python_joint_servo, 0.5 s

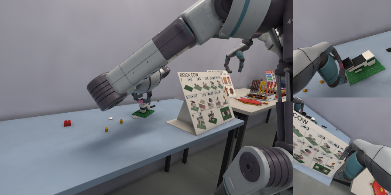R joints 82 55 -55 122 -107 86 -157, 593 -179 338, -17 -14 -98, 78 59 -22, 45, tips 21 26 153, 30 90 155, 5 91 154. L joints 22 50 -19 123 10 -105 91, 540 420 89, 2 1 -100, -46 -89 -2, 14, tips 24 -34 133, 26 -80 135, 9 -56 79. Torso joints 512. Base. Camera -554 477 394, 97 -8 -24, -6 -99 9
right.servo_j([1.423, 0.956, -0.960, 2.132, -1.866, 1.503, -2.740])
right.gripper.move(0.045)
right.move_thumb(0.021, 0.026, 0.153)
right.move_index(0.030, 0.090, 0.155)
right.move_middle(0.005, 0.091, 0.154)
left.servo_j([0.385, 0.864, -0.333, 2.149, 0.174, -1.825, 1.590])
left.gripper.move(0.014)
left.move_thumb(0.024, -0.034, 0.133)
left.move_index(0.026, -0.080, 0.135)
left.move_middle(0.009, -0.056, 0.079)
torso.move(0.512)
base.move(0.000, 0.000, 0.000)

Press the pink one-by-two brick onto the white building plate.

right.servo_j([1.425, 0.955, -0.959, 2.131, -1.865, 1.504, -2.740])
right.move_middle(0.006, 0.091, 0.154)
left.servo_j([0.388, 0.867, -0.335, 2.150, 0.179, -1.826, 1.592])
left.gripper.move(0.017)
left.move_thumb(0.024, -0.031, 0.133)
left.move_index(0.026, -0.083, 0.135)
left.move_middle(0.009, -0.055, 0.080)
